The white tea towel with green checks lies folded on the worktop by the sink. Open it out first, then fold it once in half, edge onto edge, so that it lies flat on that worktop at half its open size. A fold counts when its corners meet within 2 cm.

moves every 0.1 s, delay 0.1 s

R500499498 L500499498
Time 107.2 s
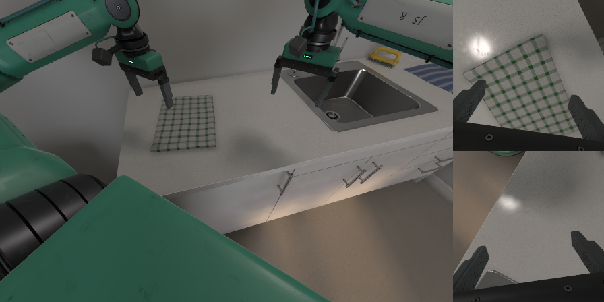C551 R547570353500600500414500551110e606525282 L447576359500600499414500551110e366546322

L500499499
L501498503500499500500
L501497509500497500500
R501499499 L502496515501495501500
L503496521501493501500e509487509
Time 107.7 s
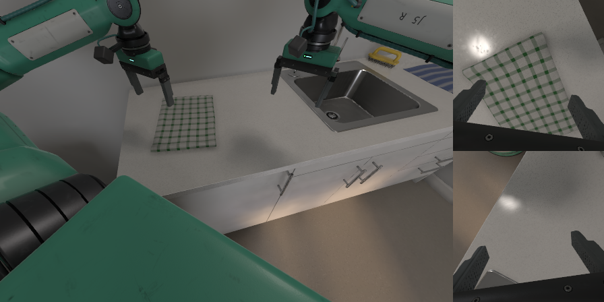C551 R546570353500600500414500551110e606525282 L447576361500600499413501549110e366545323

L504496527501491501500e512486512
L505496532501490501500e515486515
L507496537501489500500e518485517
L510498540501489500500e522485520
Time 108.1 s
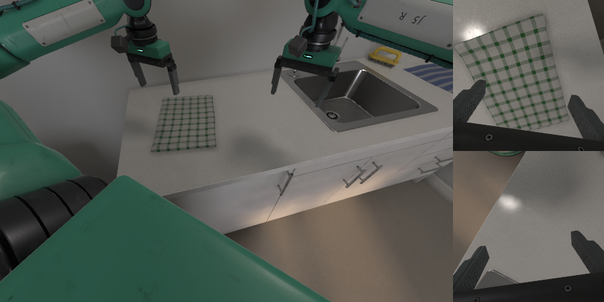C551 R547570353500600500414500551110e606525282 L449575373498600500407499537110e371539328

L513501542502489501500e525489523
L516505543502489500500e528493525
L518508543502489500500e530494525
L520511542502490500500e532498526
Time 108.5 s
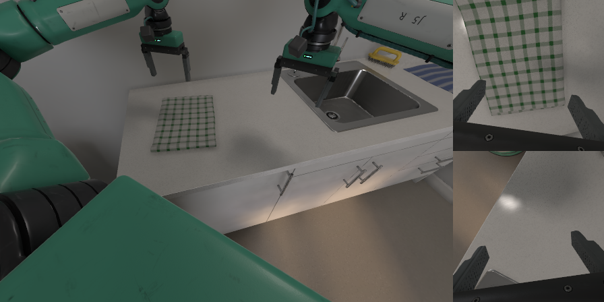C551 R547570353500600500414500551110e606525282 L454576392498600500402498520110e382534337

L521515539502490499500e533503526
L522519536501490499500e532508524
L521521532501492499500e532511523
L520522527501493499500e529512520
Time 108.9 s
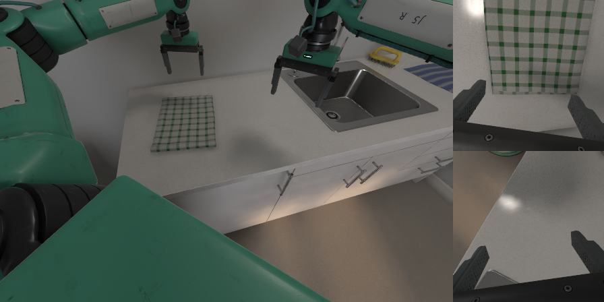C551 R546570353500600500414500551110e606524282 L463583411498600501400498505110e395534347

L518521522500493499500e527512517
L515519517500494499500e523512514
L512516512500496499500e517513510
L509511508500497499500
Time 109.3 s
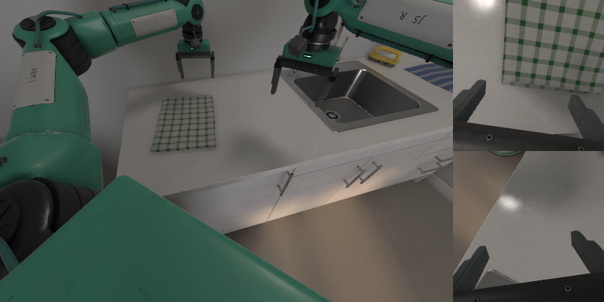C551 R546570353500600500414500551110e606524282 L471593421499600500400499494110e406540354

L505506503
L502501500
hold
hold
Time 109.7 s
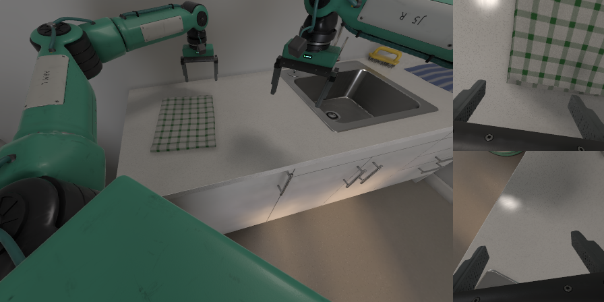C551 R546570353500600500414500551110e606524282 L474597424500600500400500492110e409542356

hold
hold
L500498498
L500497497
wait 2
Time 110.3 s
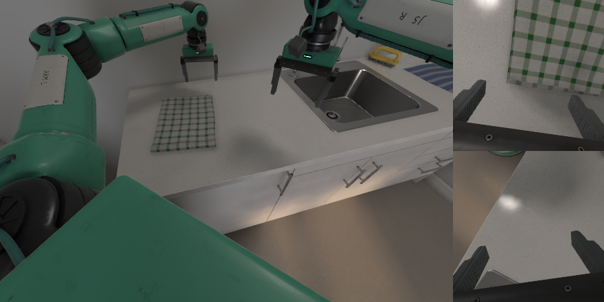C551 R546570353500600500414500551110e606524282 L474596424500600500400500492110e409542356

L501499498
hold
L500503498500500500484
L500512498
L500524498501500500464
L499535498
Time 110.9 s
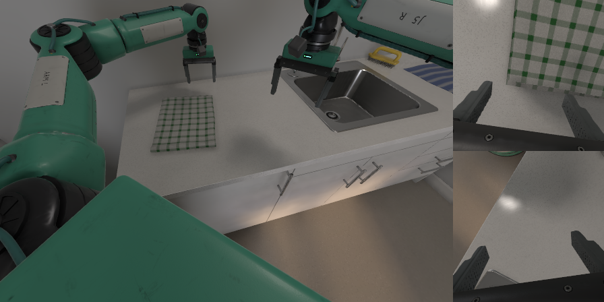C551 R546570353500600500414500551110e606524282 L474599424500600500400500492094e409543356

L498539499500499500475
L499535499
L500526498e504507502
L500515498
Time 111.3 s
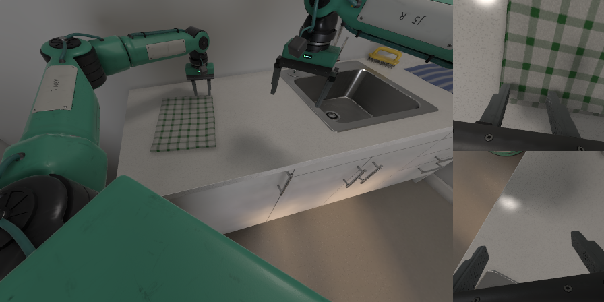C551 R546570353500600500414500551110e606524282 L473615423500600500400500491048e408550357

L500506498
L500503498
hold
hold
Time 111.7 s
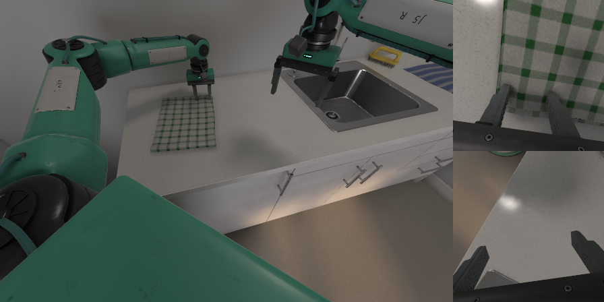C551 R546570353500600500414500551110e606524282 L473619424500600500400500491048e409550357

L500501499
L500500499500500500493
hold
L500500498500500500493
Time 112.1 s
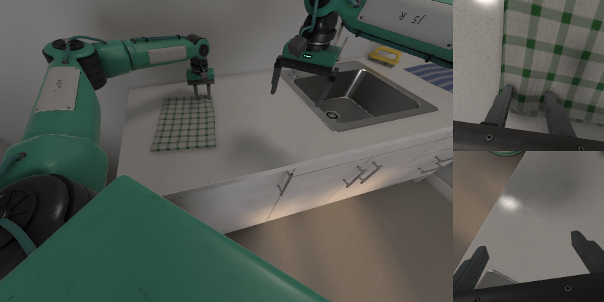C551 R546570353500600500414500551110e606525282 L473619424501600500400501491042e408550357

hold
L500501498500500500493
hold
L500500499500500501493
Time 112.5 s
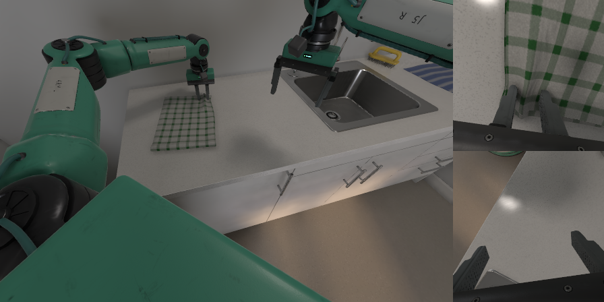C551 R546570353500600500414500551110e606524282 L473619423501600500400501491029e408550357

hold
L500501499500500500493
hold
L499501498500500500493
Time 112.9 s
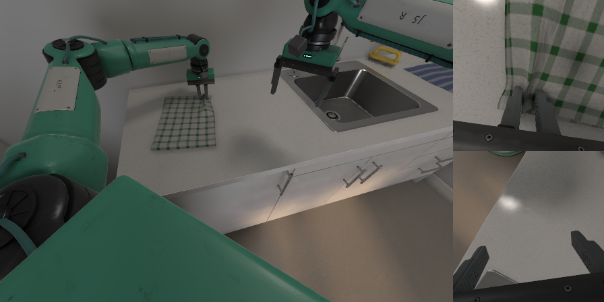C551 R546570353500600500414500551110e606524282 L473619424500600500400500491017e408550357

hold
L500501499500500500496
hold
L500500498500500500497
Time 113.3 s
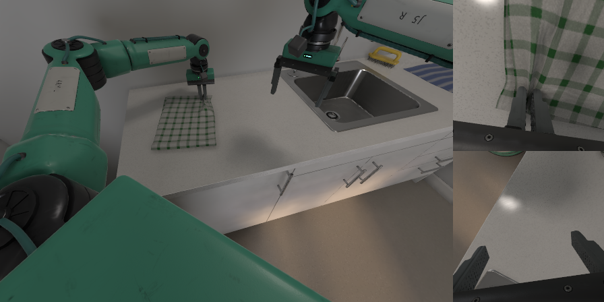C551 R546570353500600500414500551110e606524282 L473619423501600501400501491007e408550357

hold
hold
hold
L502487490
L504474481500500500504
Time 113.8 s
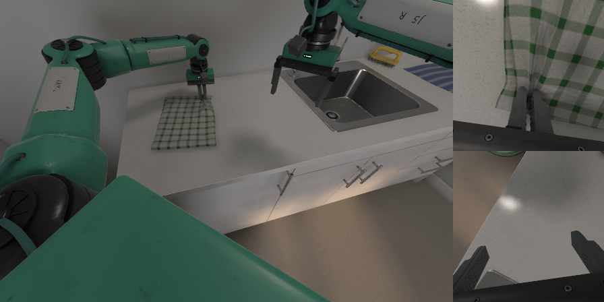C551 R546570353500600500414500551110e606524282 L473619423501600501400501491006e408550357

L505466477
L504468479
L503480487
hold
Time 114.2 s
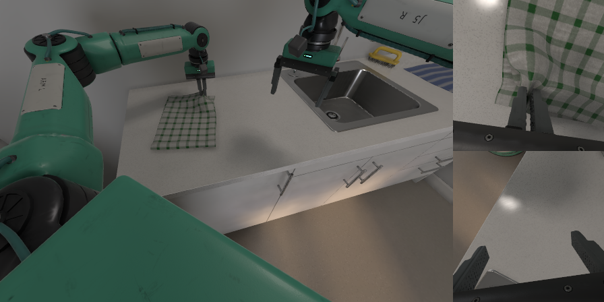C551 R546570353500600500414500551110e606524282 L475607415501600501400501491006e403546354

hold
hold
hold
hold
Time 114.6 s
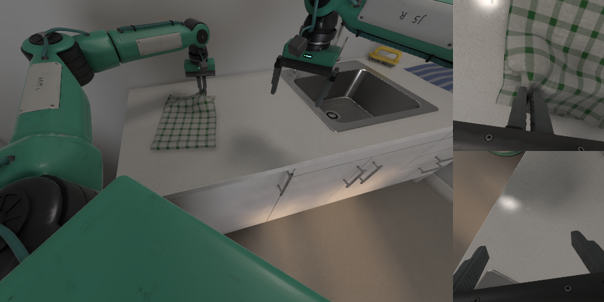C551 R546570353500600500414500551110e606524282 L475605414501600500400501491006e403546354

L500498498
hold
hold
L503503502500501501500
L506508507500502501500
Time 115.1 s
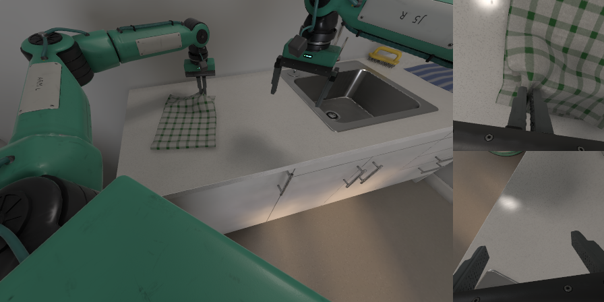C551 R546570353500600500414500551110e606524282 L475605414501600500400501491006e403546354

L510513511500503500500
L511516513500503500500e520504509
L510516512500503500500e522503510
L507514510500502500500
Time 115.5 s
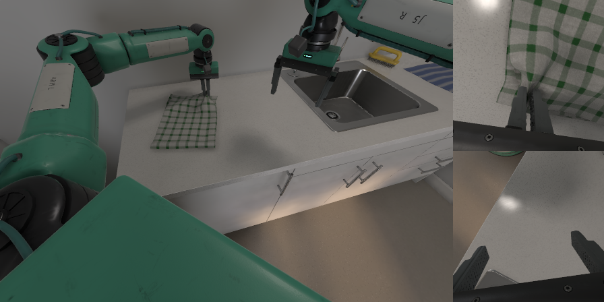C551 R546570353500600500414500551110e606524282 L478611419500600500400500495006e409547357

L504511506
L501509503501501500500
L500507502
L500504501500500500540
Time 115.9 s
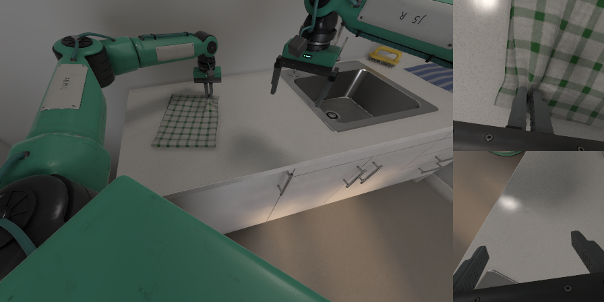C551 R546570353500600500414500551110e606524282 L480617423500600500400500497006e413549359

L501502500500500500540
L501500499500500500534
hold
hold
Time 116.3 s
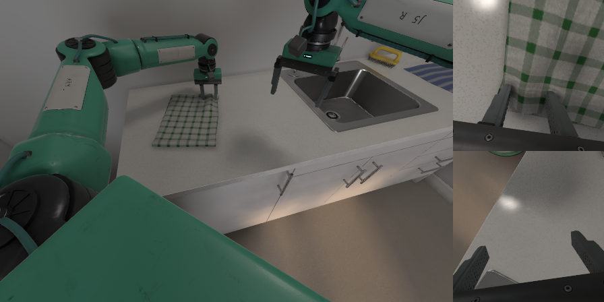C551 R546570353500600500414500551110e606524282 L480619423500600500400500497047e414550359

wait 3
L499496498
L494483498
L488469498
L479466497
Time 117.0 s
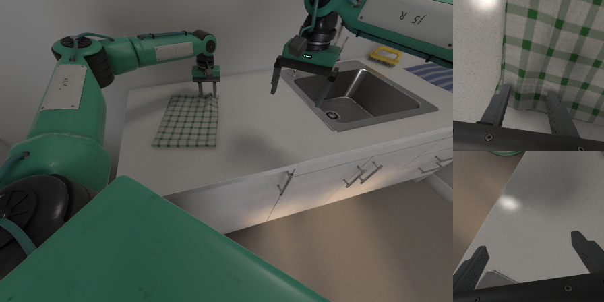C551 R546570353500600500414500551110e606524282 L478614423500600500400500497048e413549358

L473472497
L481484498
hold
L501499499
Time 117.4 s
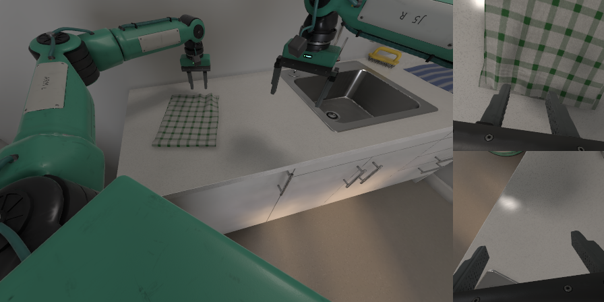C551 R546570353500600500414500551110e606524282 L470605423500600500400500497048e406546355

hold
L500498498500501500500
L501499497500507500500e504496501
L502500495500514500500
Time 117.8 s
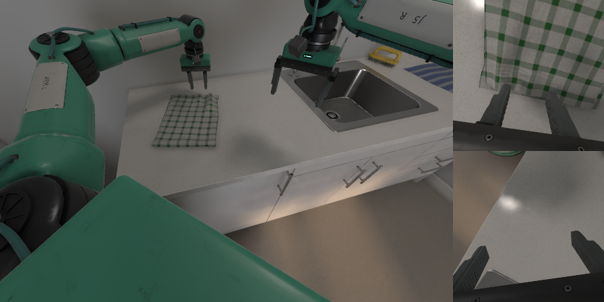C551 R546570353500600500414500551110e606524282 L470605423500600499400500499048e406546355

L503500494500517501500
L503500495501517501500
L503500495500517500500
L502500494500518500500
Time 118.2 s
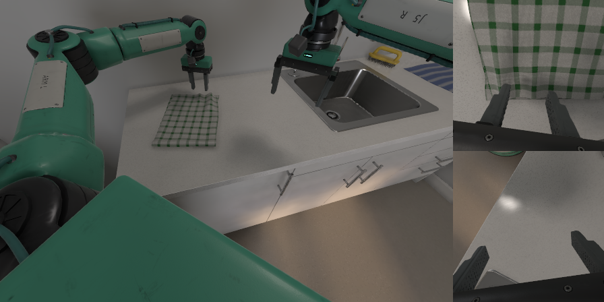C551 R546569353500600500414500551110e606524282 L471605421499600500403499525048e406545355

L502500494500518500500
L502500494500517500500
L503500494500517500500
L503500494500517500500
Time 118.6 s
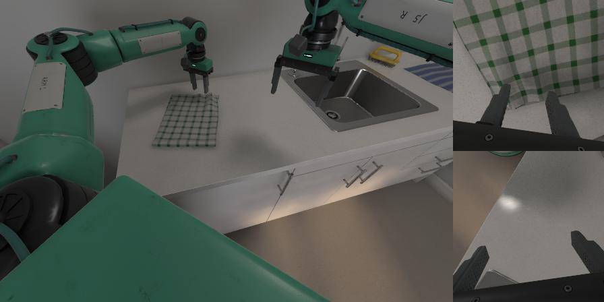C551 R546569353500600500414500551110e606524282 L472606419500600500413500550048e405546355

L503500495500517500500
L503500495500517500500e504498502
L503500495500517500500
L503499494500517500497
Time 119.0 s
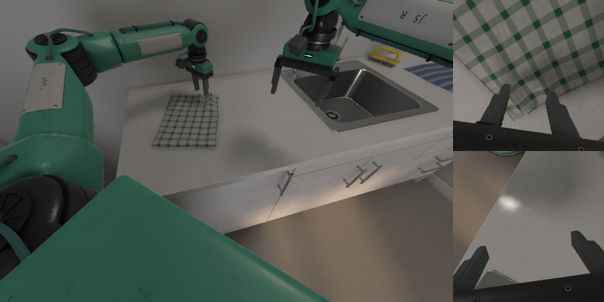C551 R546570353500600500414500551110e606524282 L473607417500600500430500571048e405546355

L502500494500517501500
L502500495501518501500
L503500495500518500500
L503500494500517500500
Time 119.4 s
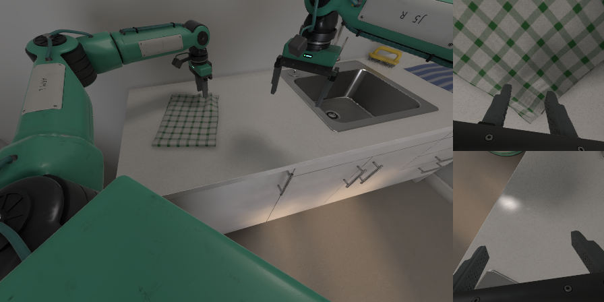C551 R546570353500600500414500551110e606524282 L474607416499600500452499587045e404547354

L503500494500517500500
L503500494500517500500
L502500494500517500500e502499501
L502500494500517500500e502498501
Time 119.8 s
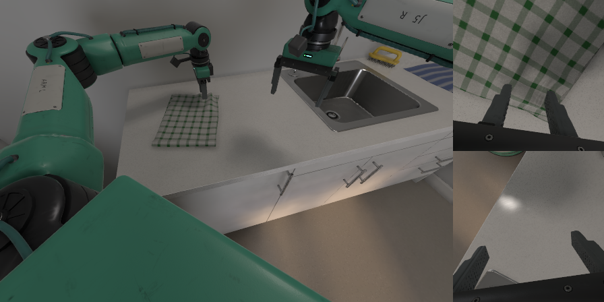C551 R546570353500600500414500551110e606524282 L475608414499600500476500597045e404548354

L503500494500517500500
L503500495500516500500
L502499497500510500500
L501499498
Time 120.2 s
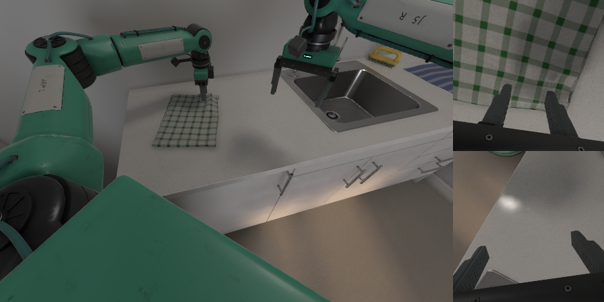C551 R546570353500600500414500551110e606524282 L476609412500600500501500600045e403548354

L500499498
hold
L500501499
L499514498
L498526498
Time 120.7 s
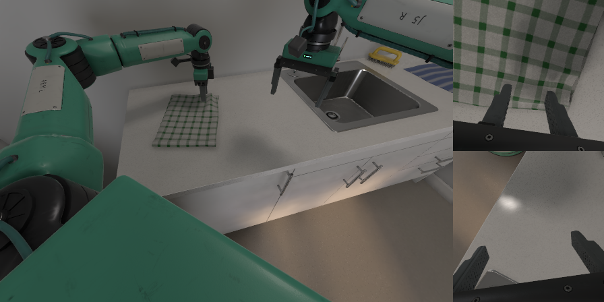C551 R546570353500600500414500551110e606524282 L476609412500600500502500600045e403548354

L498524499
L499515499
L500505498
L501500498500500500497
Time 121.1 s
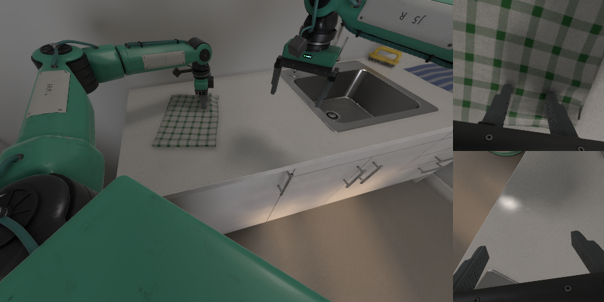C551 R546570353500600500414500551110e606524282 L475619412500600500502500600045e403552354

hold
hold
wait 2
L500499499
L500499499500500500493
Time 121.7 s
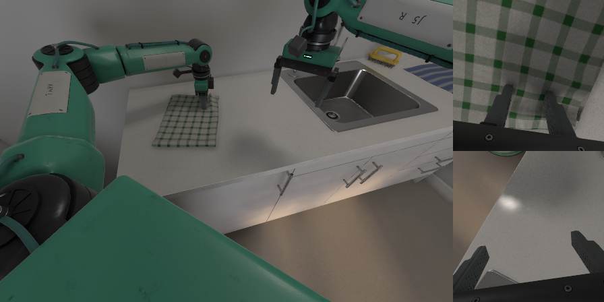C551 R546570353500600500414500551110e606525282 L476619412500600500502500600042e403552355

hold
L500499499500500500493
L500499499500500500493
hold
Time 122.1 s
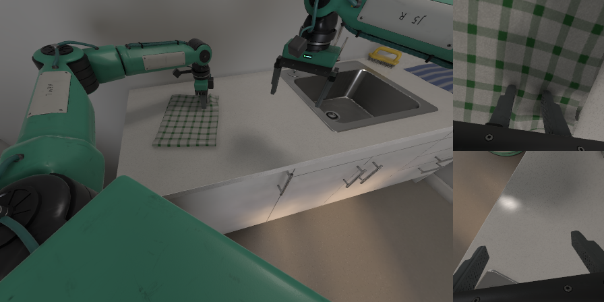C551 R546570353500600500414500551110e606525282 L475619412500600500502500600028e403552355

L501499498500500500493
hold
L500499499500500500493
L500499499
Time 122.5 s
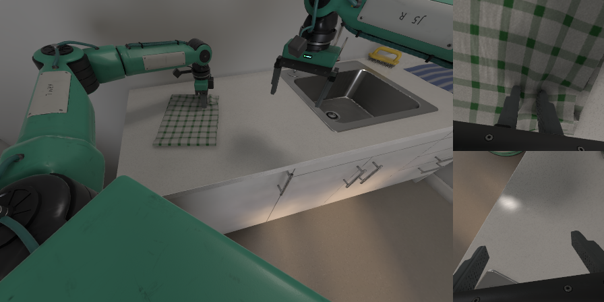C551 R546570353500600500414500551110e606524282 L476619412500600499502501600022e403552355

L500499499500499500494
hold
L500499498500500500497
hold
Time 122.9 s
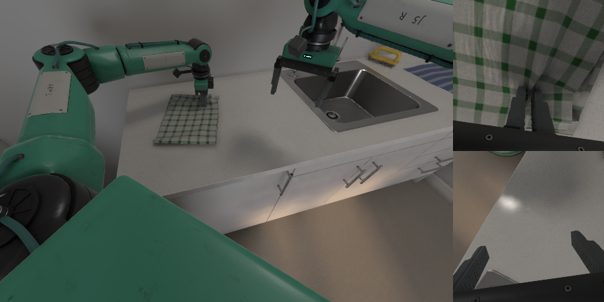C551 R546570353500600500414500551110e606524282 L475619412500600499501501600003e403552355

L501499499501500500497
hold
hold
L500499498500500500504
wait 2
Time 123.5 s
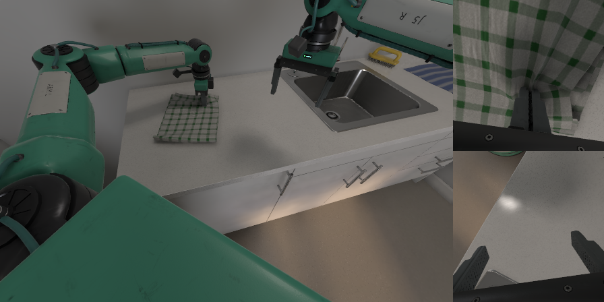C551 R546570353500600500414500551110e606524282 L475619412500600500501500600002e403552354

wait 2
R504501498502497500496 L503489493e501494500
R507503497504495499489 L505478485e499491499
R511504495506492499500 L508466478e496490497
R514505495508490499492 L510459473e497487497
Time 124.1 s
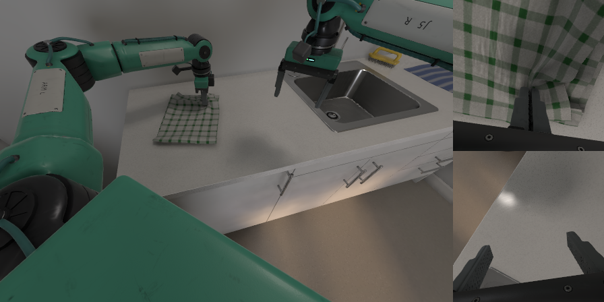C551 R548571352501600504411499546099e608525280 L477613407500600500501500600002e402550354

R514506496508490499500 L511456471e498485497
R514506496508489499493 L510457471e500486498
R513506497508489499500 L510459470e500487498
R513506497508489499493 L512461467e502488499
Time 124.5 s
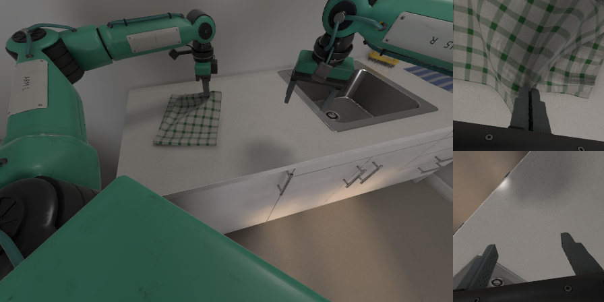C551 R554574352501599517405496530084e616527275 L481594396500600500501500600002e399543352

R514506496508489499500 L513465464499501500500e503487499
R515506496508490499493 L514468461499502500500
R514506496508490499500 L516472458500502500500
R513506496508490499493 L517476456500503500500
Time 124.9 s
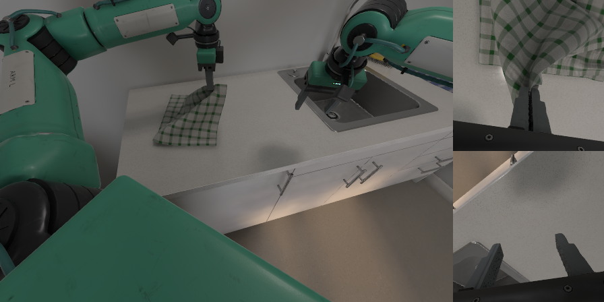C551 R560577351499596529401495514070e624530269 L487579380500600500503500600002e399538351

R513505496508490499500 L517479455500503500500
R513505496508490499493 L517483454499503500500
R512505497507490499500 L517490452499503500500e512488503
R511505497507491499497 L518498451500503500500e514489504
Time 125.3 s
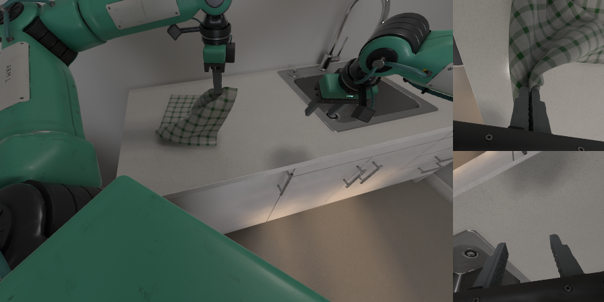C551 R566580350495592540400496497056e632534262 L494571360500600500508500600002e403533351

R509504497506493499500 L518507453500503499500e516493505
R508503497504495499497 L517515454499503499500e518495506
R507503497503495499500 L516522456499503500500
R506502498503496500500 L516526458499503500500
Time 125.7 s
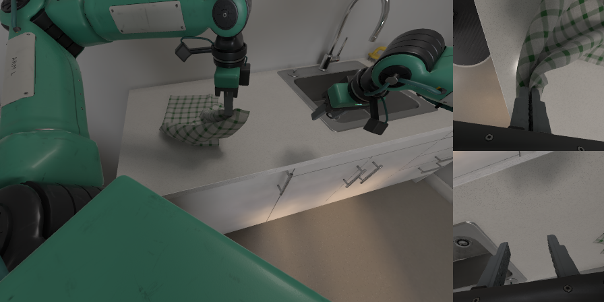C551 R570582349493588546401499487050e637538257 L501576340500600500512500599002e409529353

R505502498503496500500 L515529460500503499500
R504501498503497499500 L514531462500503499500
L514533463499503500500
R501499499500499500497 L513534464499503500500e536506510
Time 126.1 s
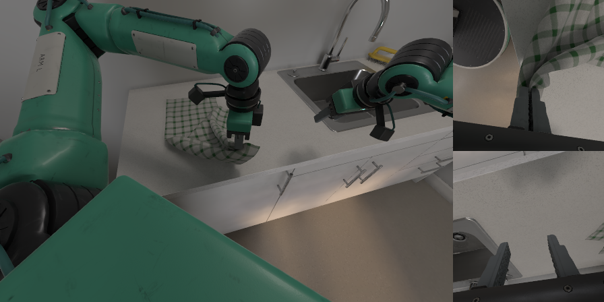C551 R572583349491586549402500481050e639540253 L507590323500600500516500599002e420530358

L513536466500504500500e538508510
L512536468500504499500e539512508
L510530473
R499499498 L507521480500502500500
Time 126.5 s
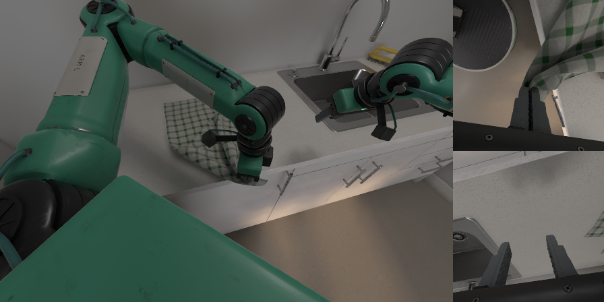C551 R572583349490587549402500481047e639540253 L513606308500600500521500598002e437533362

L503511489
hold
L499499499
hold
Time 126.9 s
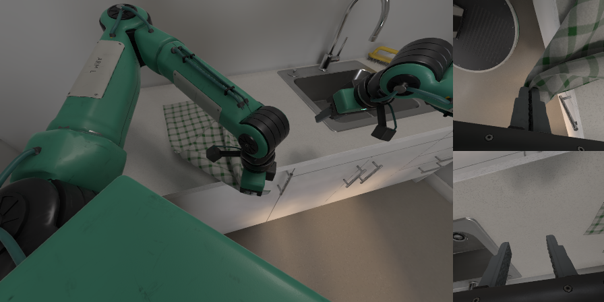C551 R572583348490587549402500481047e639540253 L514610305500600500523500597002e445536363

hold
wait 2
L499500500
hold
hold
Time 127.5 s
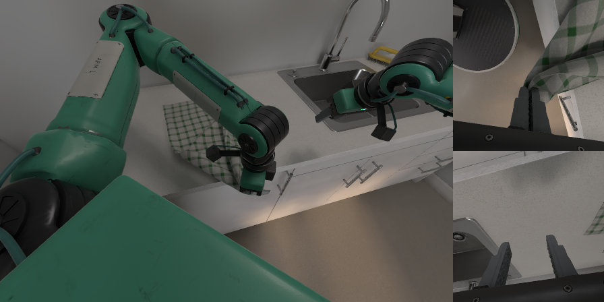C551 R572583348490587549402500481047e639540253 L514610305500600500523500597002e445536363

hold
L500499499500500500540
L500499499500500500540
L500499499500500500536
hold
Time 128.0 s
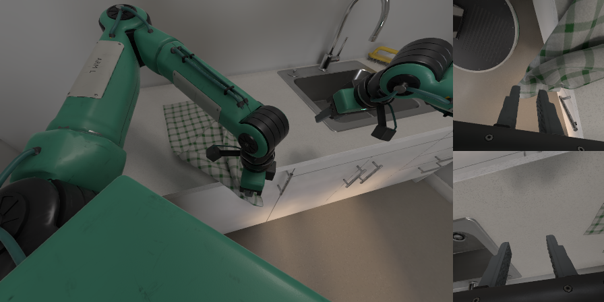C551 R572583348490587549402500481047e639540253 L514610305500600500523500597034e445536363

hold
hold
hold
hold
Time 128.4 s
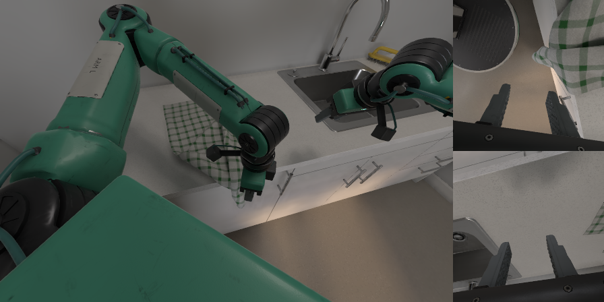C551 R572583348490587549402500481047e639540253 L514610305500600500523500597048e445536363

L498495504500500499493
L495488512
R499498498 L492480522500500500500
L490474532
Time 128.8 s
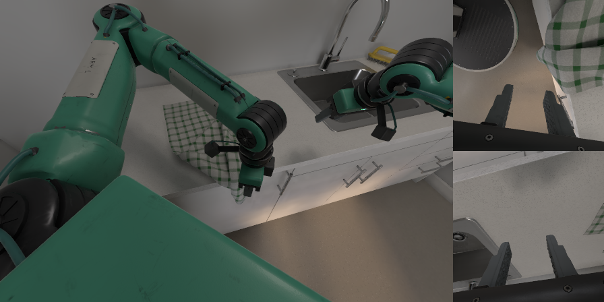C551 R572583348490587549402500481047e639540253 L513608307500600500523500597041e440535363

L488472537500500500505
L487475540
R492502504501501500500 L486481543501498500506e465500491
R479508511501502500500 L486488545501495501500e470502492
